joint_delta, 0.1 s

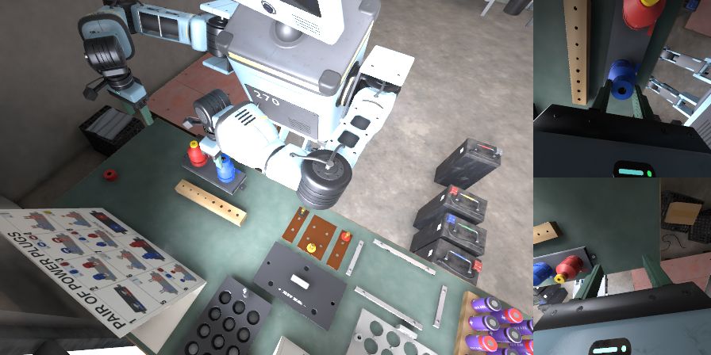R joints 127 77 -89 126 100 -99 50, 377 -358 174, -1 0 -100, 0 -100 0, 70. L joints 118 3 -89 107 -86 91 -165, 346 -65 120, -1 0 -100, -100 -1 1, 36. Torso joints 423. Base. Camera 686 270 754, -47 -25 -85, -51 86 3

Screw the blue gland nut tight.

L498503502500502498494495 B500500500
